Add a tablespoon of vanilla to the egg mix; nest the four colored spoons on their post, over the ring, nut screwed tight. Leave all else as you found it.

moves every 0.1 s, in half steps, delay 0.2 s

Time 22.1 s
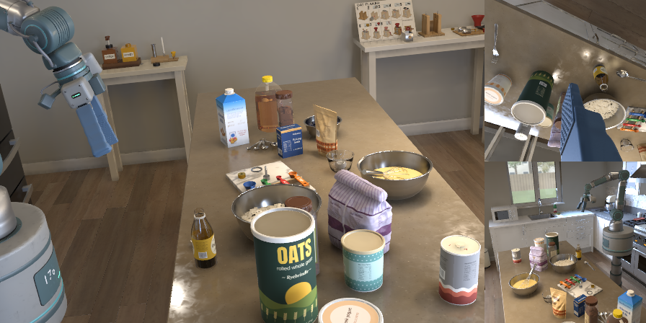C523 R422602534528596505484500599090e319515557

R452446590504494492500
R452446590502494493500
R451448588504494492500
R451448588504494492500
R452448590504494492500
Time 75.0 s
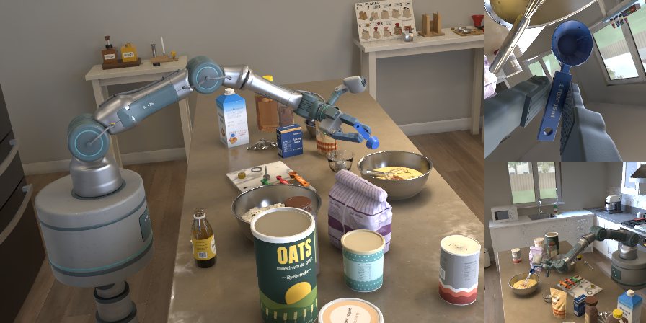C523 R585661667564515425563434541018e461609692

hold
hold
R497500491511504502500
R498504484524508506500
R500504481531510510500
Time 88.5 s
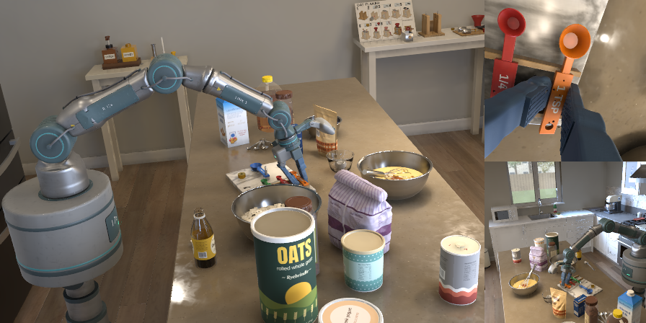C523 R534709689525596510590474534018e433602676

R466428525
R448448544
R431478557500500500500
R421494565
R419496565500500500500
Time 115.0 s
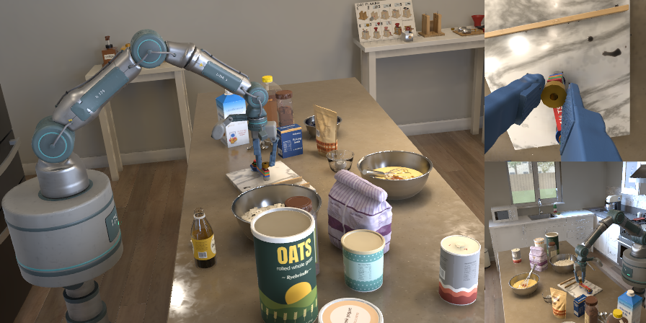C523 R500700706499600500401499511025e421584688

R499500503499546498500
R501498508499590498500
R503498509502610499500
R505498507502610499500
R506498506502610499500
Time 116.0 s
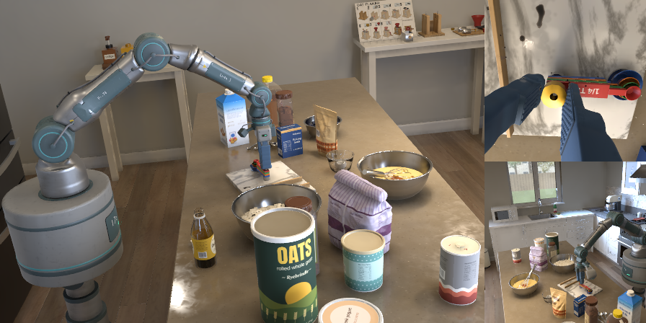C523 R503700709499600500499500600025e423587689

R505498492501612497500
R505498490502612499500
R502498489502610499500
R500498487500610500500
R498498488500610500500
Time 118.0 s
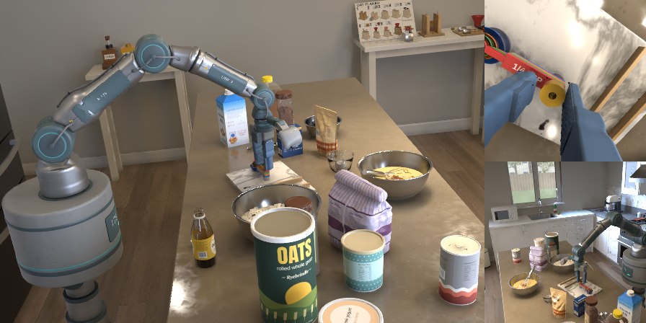C523 R505700702500600500562500422034e424588686

R503496514500384500500
R501496515499384498500
R497496514499386498500
R492496513500386500500
R490496514500386500500
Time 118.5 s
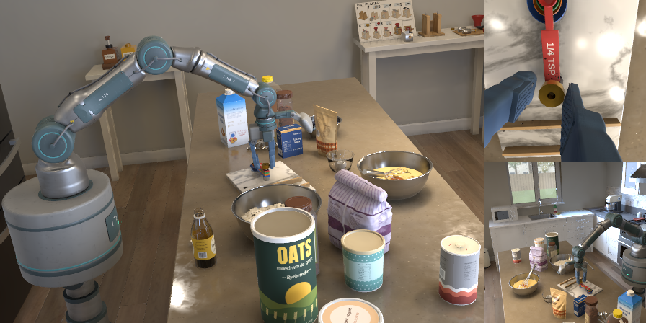C523 R507700706500600499599500513034e425589688

R489498510500386500500
R486498507500386500500
R484498504500386500500
R482496502500386500500
R482498498500386500500
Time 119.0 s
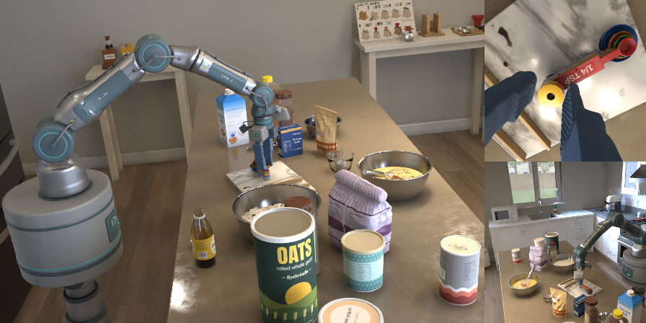C523 R505700709500600499537500593034e424588690

R483496495500386500500
R484496491498386501500
R486496490498384501500
R487498488498384501500
R490498484498386501500
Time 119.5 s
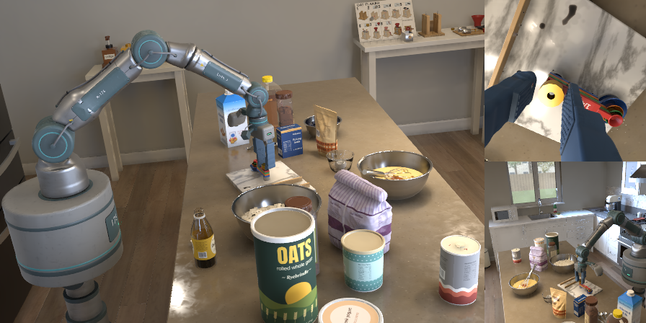C523 R501700709501600500437500578034e422585689

R492498484498386501500
R496498482498386501500
R500496483500386500500
R503496484500386500500
R505498485497386499500
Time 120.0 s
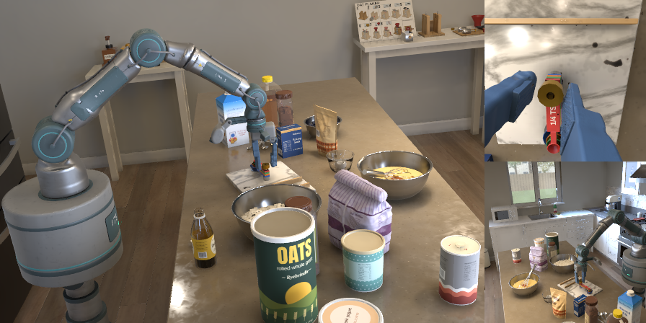C523 R499700705500600500401500483034e421583687

R508498487497386499500
R511496490497386499500
R512496491499390498500
R508498497499418498500
R503498503500452500482
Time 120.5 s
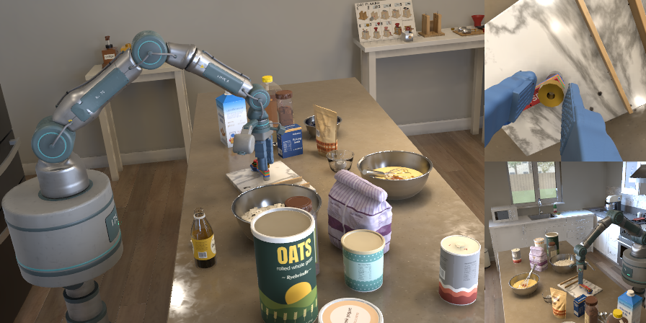C523 R502700702500600500466500406034e422585686

R499498504500478500500
hold
hold
hold
hold
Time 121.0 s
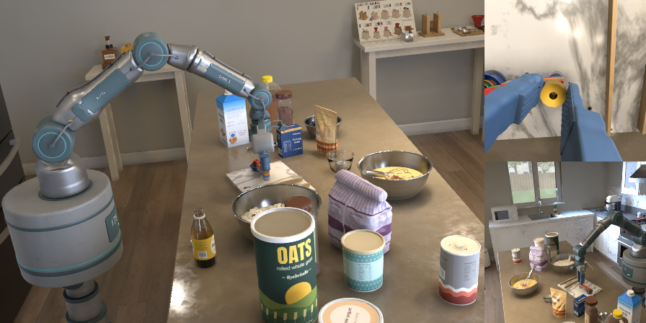C523 R503700702500600500498500400026e423586686

R494498500502546499500
R488498502502592499500
R486498503502612499500
R488498507503612501500
R490498508503610501500
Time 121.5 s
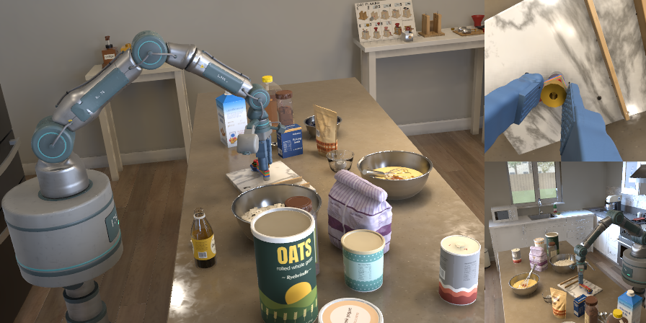C523 R502700703501600499457500410026e422585686

R493498509504610501500
R493498509504612501500
R495498510504612501500
R498498511504610499500
R502498510504610499500
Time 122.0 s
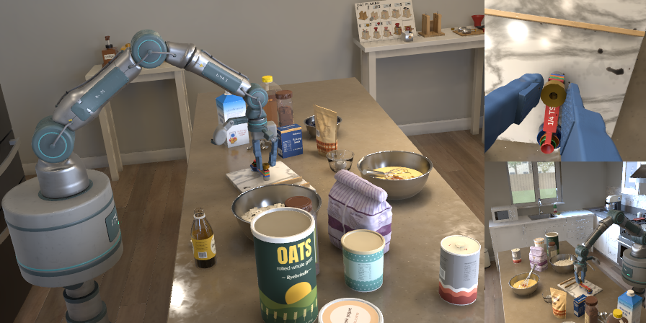C523 R500700705499600499400499491026e422584688

R503498509502612499500
R505498507502612499500
R506498506502610499500
R508498504501610497500
R510498503501612497500
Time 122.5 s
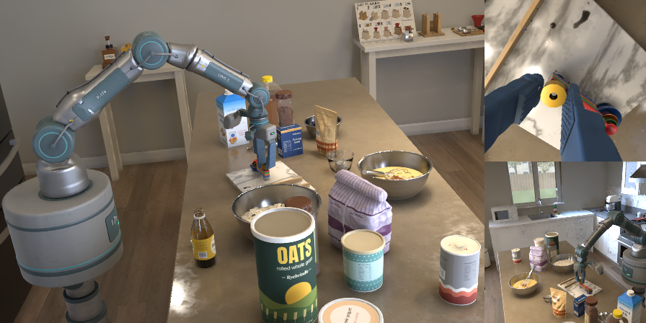C523 R501700708499600500441500581026e422586689

R511498500501612497500
R509498497499610498500
R509498495499610498500
R508498493499612498500
R507498491500612500500
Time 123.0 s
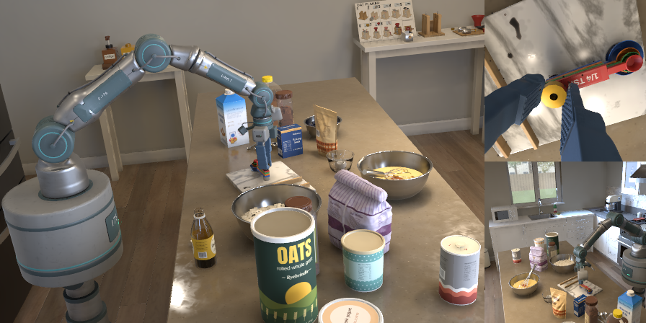C523 R504701708499600500538500592025e424588689

R504498488500610500500
R504498488500610500500
R500498487500612500500
R497498486500612500500
R495498487500610500500
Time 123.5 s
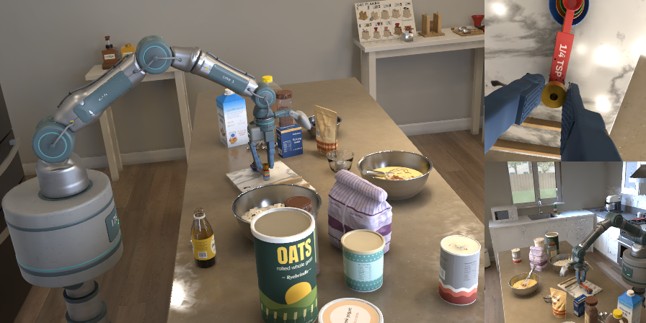C523 R506701706500600500599500515025e425589688

R493498488500610500500
R491498488500612500500
R490498489500604500510
R491498493501566502509
hold
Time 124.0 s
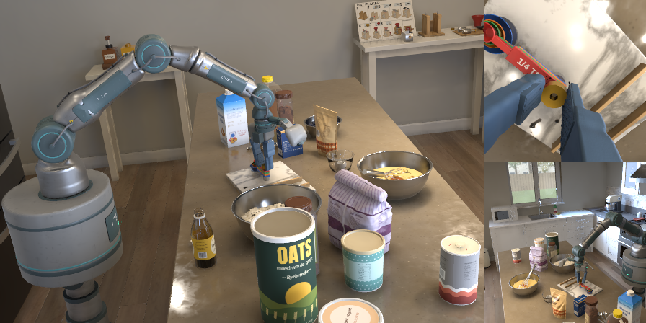C523 R505701703500600500564499423025e424588687

R497496497500502500500
R497496499
hold
hold
hold
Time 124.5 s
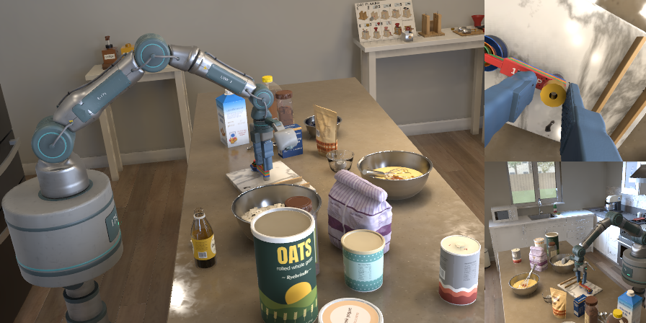C523 R505701703500600499548500412034e424587686

R501496497500486500500
R503496497500468500500
R507498502500434500500
R507498508500404500500
R507498512500388500500
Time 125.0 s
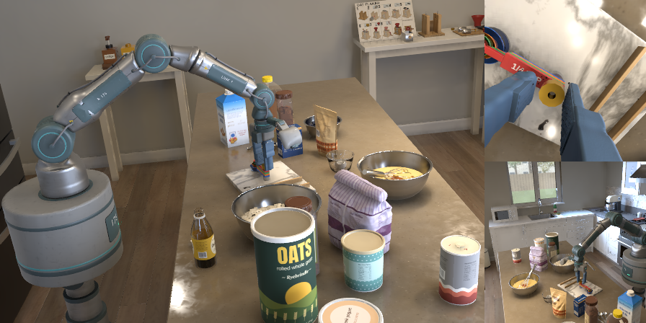C523 R505701702500600499562500422034e424588686

R503496514499384498500
R498496513501384497500
R497496514502386499500
R495498515500386500500
R490498514500386500500
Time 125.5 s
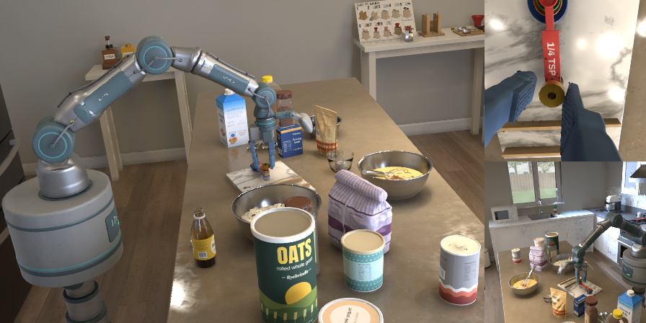C523 R507701706500600500599500513034e425589688

R487498511500386500500
R486496507499386498500
R484496504500386500500
R484496502500386500500
R482500498500386500500
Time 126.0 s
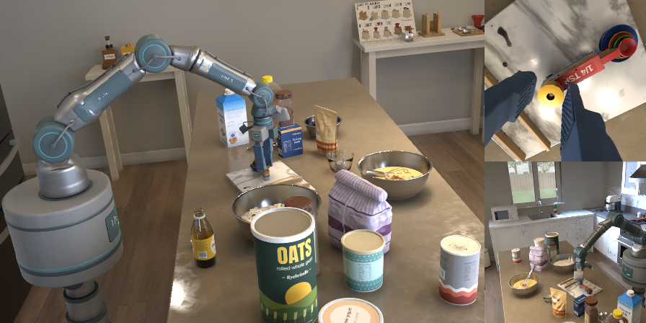C523 R505701709501600500537500593034e424588690

R482498496500386500500
R482496492498386501500
R485496488498386501500
R489498487498386501500
R490498484500386500500
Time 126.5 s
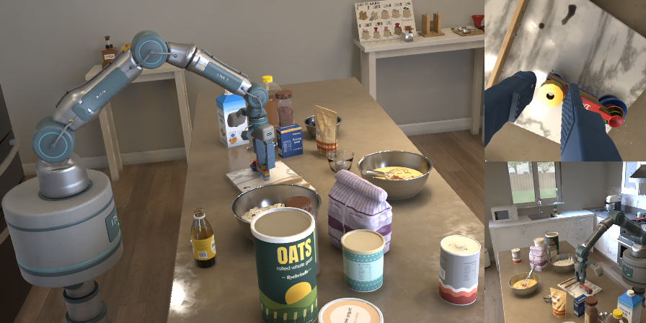C523 R501701709500600500437500578034e422585689

R492498484500384500500
R496496482498384501500
R500496483497386499500
R503496484497386499500
R505496485498386501500
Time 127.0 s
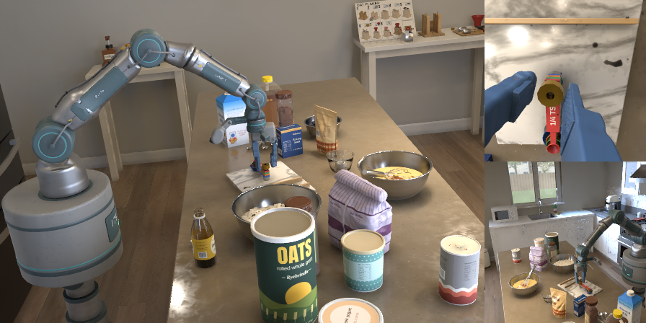C523 R499701705500600500401500483034e421584687

R508498487498386501500
R511498490499386498500
R510498492499390498500
R508496499499418498500
R505498502499452498482
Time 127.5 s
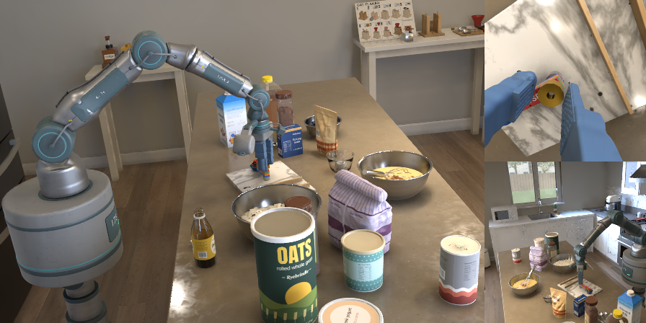C523 R502701702500600500466500406034e422585686

R501498502499480498500
R498498501500494500500
hold
hold
hold
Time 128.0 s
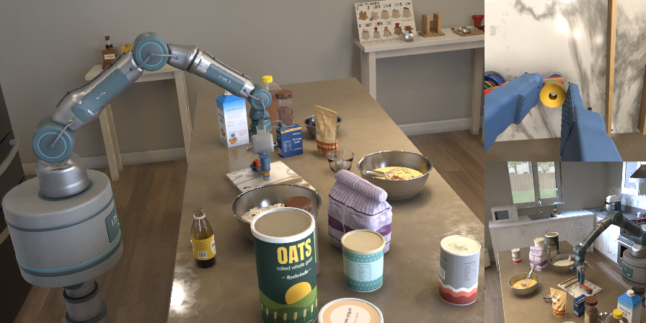C523 R503701702500600500498500400027e423586686

hold
hold
R494496500502546499500
R488496502502592499500
R487496505502610499500
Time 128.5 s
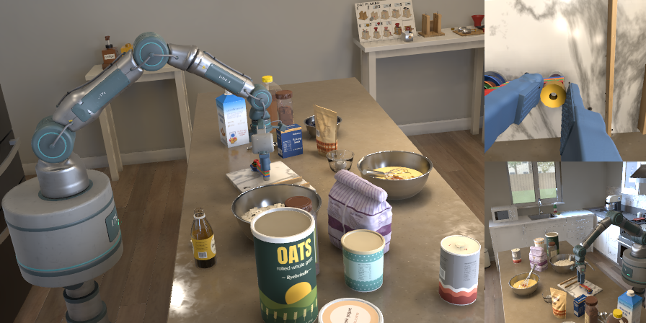C523 R503701702500600499495499400026e423586686

R488496507503610501500
R490496508504612501500
R491496510504612501500
R493496511504610501500
R495496510504610499500
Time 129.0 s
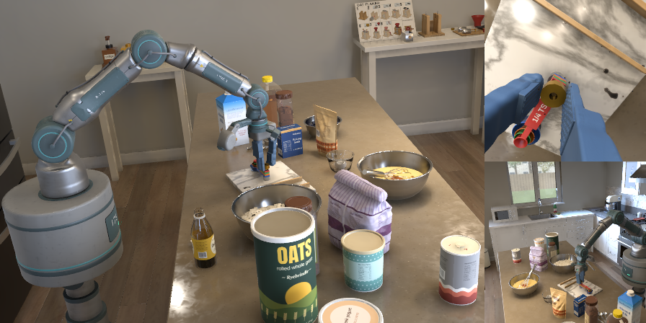C523 R500701704500600499412499452026e422584687

R498496511504612499500
R502496510504612499500
R503496509504610499500
R505496507502610499500
R506496506502612499500
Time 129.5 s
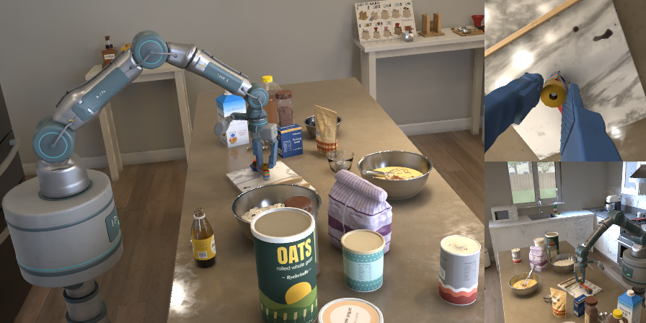C523 R500701707499600500414499550026e422585688

R508496504501612497500
R509498501501610497500
R508498499502610499500
R509496497502612499500
R509496495502612499500
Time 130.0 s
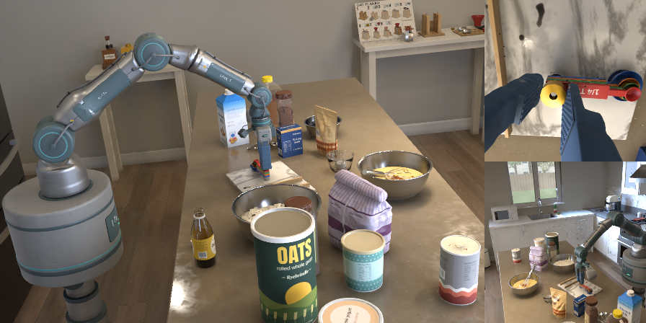C523 R503701709500600500498500600026e423587689

R507496491500612500500
R505498490500610500500
R502498489499610498500
R502498487500612500500
R500498487500612500500
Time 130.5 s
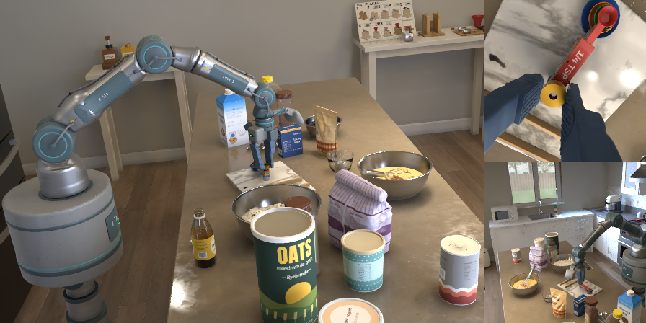C523 R506701707500600500585500553026e425589688

R497498486500610500500
R493498488500610500500
R491498488500612500500
R490498489501612502500
R488496491501604502510
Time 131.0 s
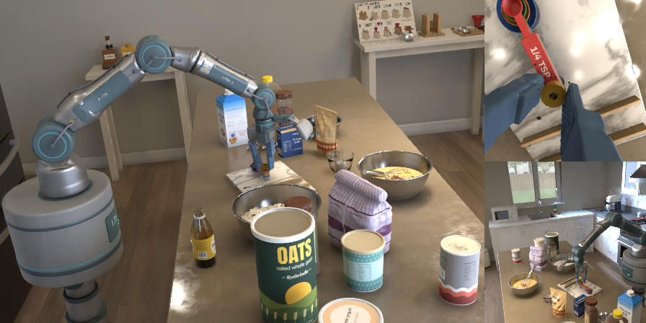C523 R506701704500600500589500455026e425589687

R492496495501564502508
R495496498499524503500
hold
hold
hold
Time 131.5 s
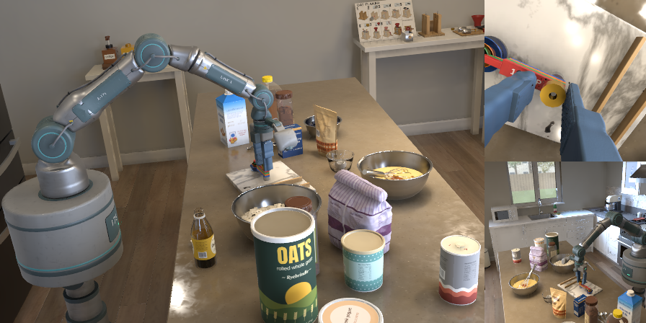C523 R505701702500600499547499412034e424587686

R499498498502486499500
R504498499500466500500
R507498502500432500500
R507498508500402500500
R506498511499388498500
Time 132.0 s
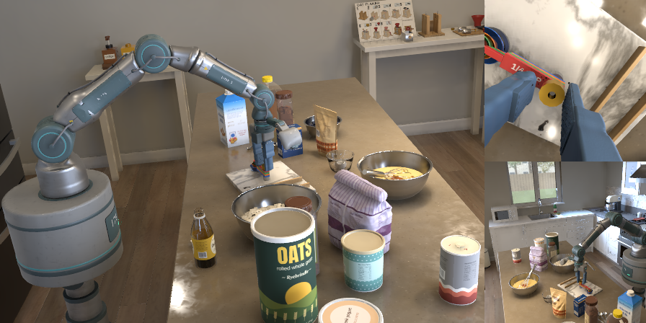C523 R506701703500600500562500422034e424588686

R505496513499386498500
R499496515499386498500
R497496514500386500500
R492496513500386500500
R491498512500386500500
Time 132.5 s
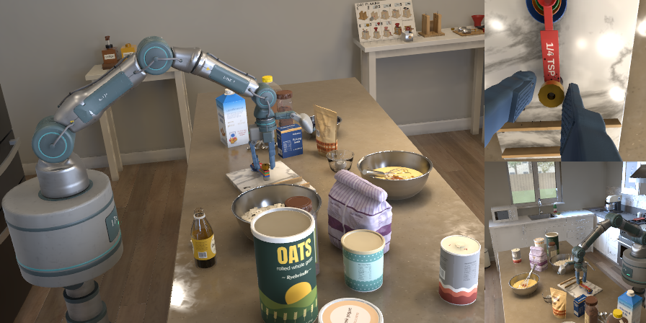C523 R507701706500600499599500513034e425590688

R487498511500386500500
R486498507500386500500
R485496505500386500500
R484496502500386500500
R480498499500384500500
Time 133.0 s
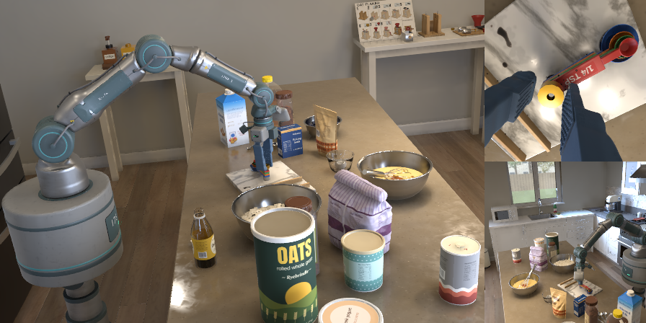C523 R505701709500600499537500593034e424589690

R482498496500384500500
R484496491500386500500
R485496488498386501500
R486498486498386501500
R491498486498386501500
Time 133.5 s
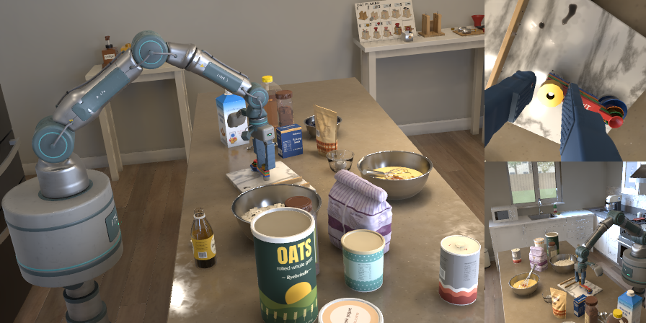C523 R501701709501600500437500578034e422585689

R494498483498386501500
R496496482498386501500
R500496483500386500500
R503496484500386500500
R505498485497386499500
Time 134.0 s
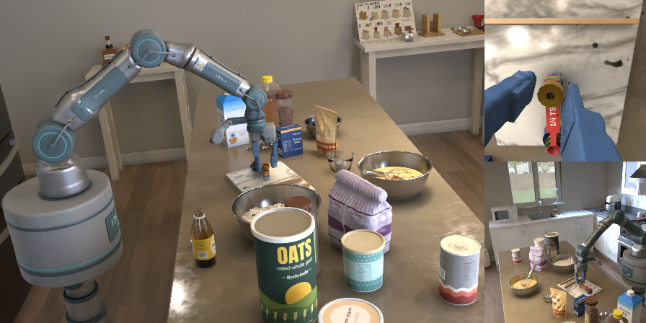C523 R499701705500600500401500483034e421584687

R508498487497384499500
R511498490499384498500
R512498491499392498500
R508496497499420498500
R503496503497452499482
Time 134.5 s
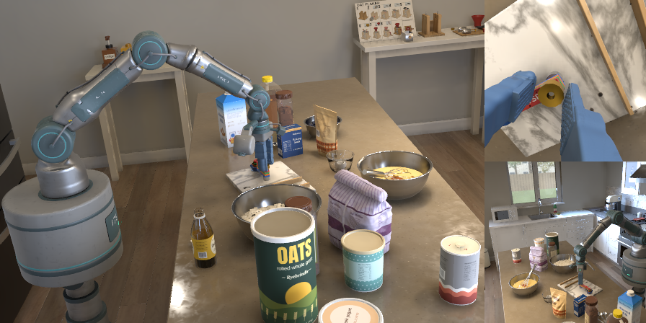C523 R502701702500600500467500406034e423585686

R499498504500478500500
R499498503500494500500
hold
hold
hold
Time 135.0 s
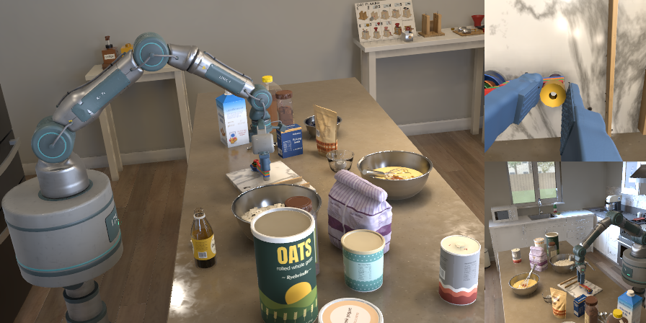C523 R503701702499600500498500400027e423586686

R494498500502546499500
R488498502502592499500
R487498505502612499500
R489498506502612499500
R490498508502610499500
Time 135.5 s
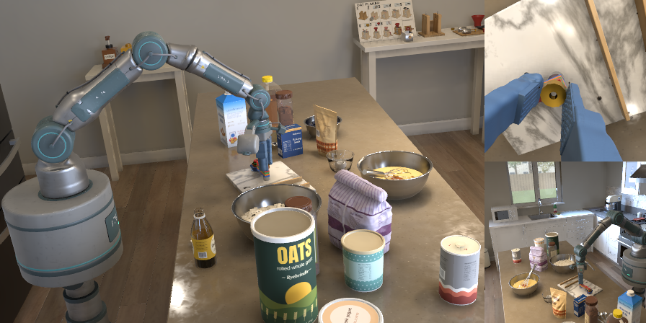C523 R502701703500600499457499410026e423585686

R493498509504610499500
R495498510504610499500
R497498510504612499500
R500498511504612499500
R502498510504610499500
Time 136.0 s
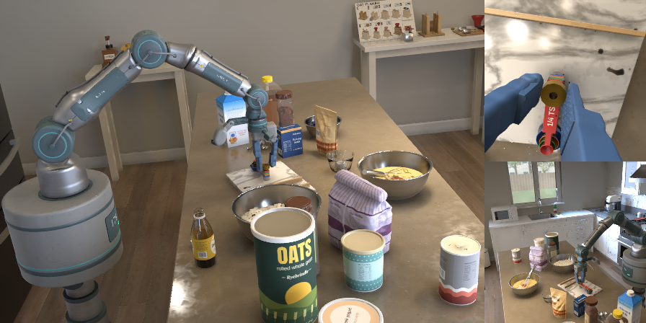C523 R500701705499600499400499491026e422585688

R503498509504610499500
R505498507502612499500
R506498506502612499500
R508498504502610499500
R509498501501610497500
